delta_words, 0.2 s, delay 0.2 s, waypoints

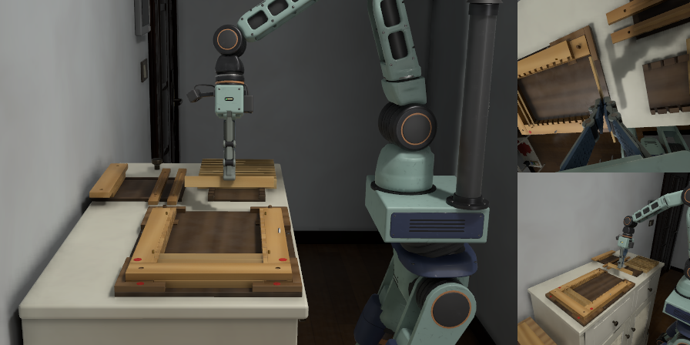R -60 393 1528, 0 97 -25, -2 25 97, 4. Base. Camera 480, 0 25 97, 100 -1 0

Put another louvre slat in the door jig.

R left 5 near 53 tipnear 6 close 4 B500500500
